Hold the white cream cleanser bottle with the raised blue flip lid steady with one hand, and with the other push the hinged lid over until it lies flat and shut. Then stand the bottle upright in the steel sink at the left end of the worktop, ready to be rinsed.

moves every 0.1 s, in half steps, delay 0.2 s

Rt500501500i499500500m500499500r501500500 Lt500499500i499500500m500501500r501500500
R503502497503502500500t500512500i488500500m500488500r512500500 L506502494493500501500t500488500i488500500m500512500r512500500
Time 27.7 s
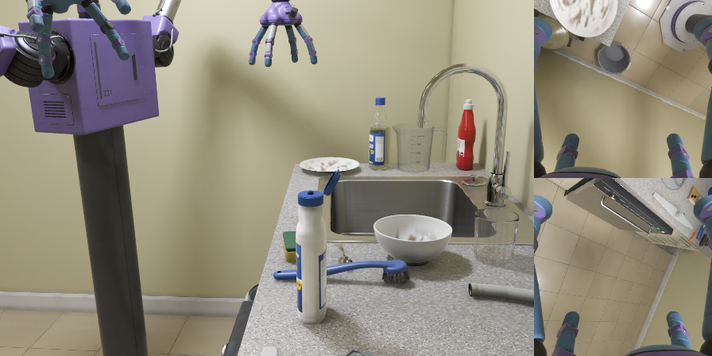C515 R412498514538581456457473414195t500390679i609500679m500609679r391500679 L512519693500600500458500409196t500610679i610500679m500390679r390500679

R510506493504502499500 L514504483483498503500i488500500m500512500r512500500
R520510489509504497500t500510500i489500500m500489500r511500500 L529510467470494504500t500489500i489500500m500511500r511500500
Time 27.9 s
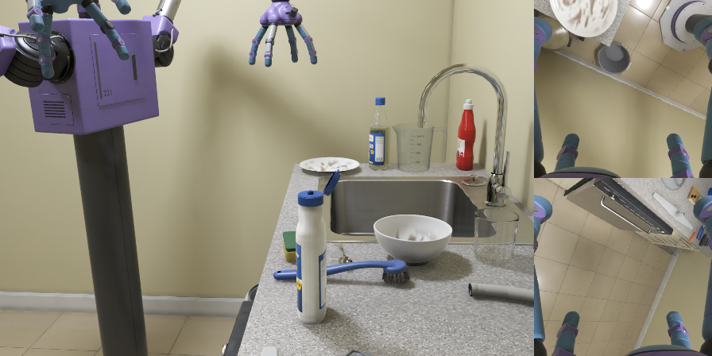C515 R412498514538581456457474414193t500393679i606500679m500606679r394500679 L513519692500600498458498409194t500607679i607500679m500393679r393500679

R527514482513506496500t500506499i497500499m500497499r503500499 L545514451456490506500t500494500i489500500m500511500r511500500
R536518477519508493500t500505500i496500500m500496500r504500500 L555518442449486508500t500495500i489500500m500511500r511500500
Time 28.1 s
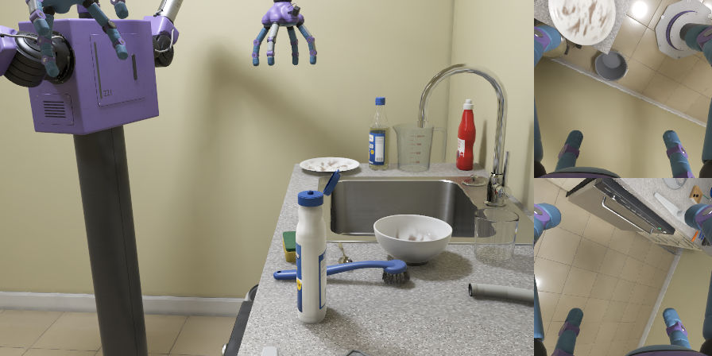C515 R414499513538582458456477414175t500402679i597500679m500597679r403500679 L515520689498599488460489409176t500598679i598500679m500402679r402500679

R544522471523510489500t500498501i495500501m500495501r505500501 L559518437447484509500t500495500i489500500m500511500r511500500
R550528463526514489500t500510503i475500502m500475502r525500502 L555516430447484509500t500494500i489500500m500511500r511500500
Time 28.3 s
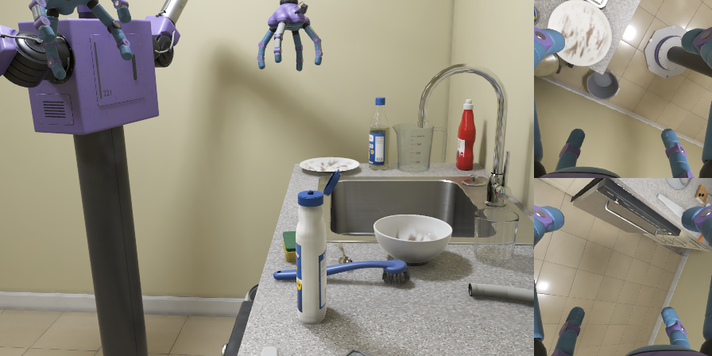C515 R418501511539584462453483414170t500406679i596500679m500596679r404500679 L521522682496595470465471411166t500594679i591500679m500409679r409500679

R552530461527514488500t500501501i495500501m500495501r505500501 L552516430446484507500t500493500i489500500m500511500r511500500
R552530467527514488500t500515500i480500500m500480500r520500500 L548516437446482507500t500492500i489500500m500511500r511500500
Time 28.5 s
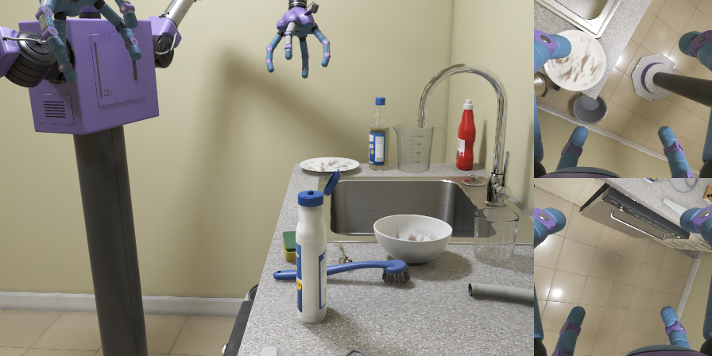C515 R423504506541586469448494415164t500405680i589500680m500589680r411500680 L527523674495588453471454416157t500591679i585500679m500415679r415500679

R554534461527514485500t500496498i512500498m500512498r488500498 L544512433448482506500t500491500i489500500m500511500r511500500
R550534460526514486500t500496498 L535510441448482506500t500491500i488500500m500512500r512500500
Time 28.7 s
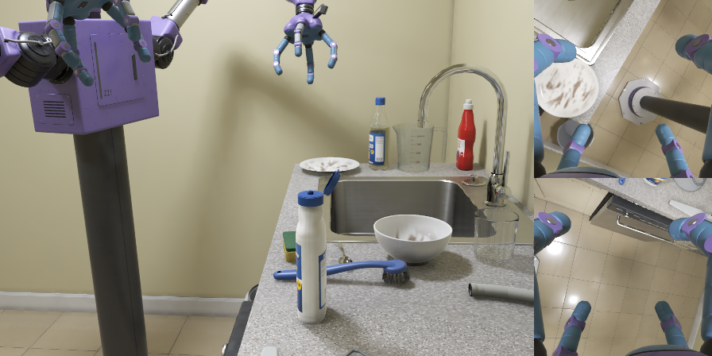C515 R430509502544587478443508419145t500414681i579500681m500579681r421500681 L533525665496575434480434427142t500585679i577500679m500423679r423500679

R552534464526514486500 L529510450446478505500t500491500i488500500m500512500r512500500
R550536463526514486500 L526510458449476505500t500491500i488500500m500512500r512500500
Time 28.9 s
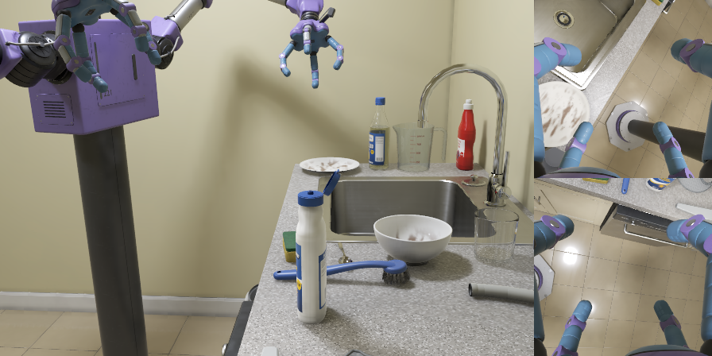C515 R436512498547587484439519423161t500408679i589500680m500589680r411500680 L537526658499561421486422439129t500579679i570500679m500430679r430500679

R547536463527514485500 L522508465450474503500t500491500i488500500m500512500r512500500
R549538461527514485500 L519508473452470505500t500489500i488500500m500512500r512500500
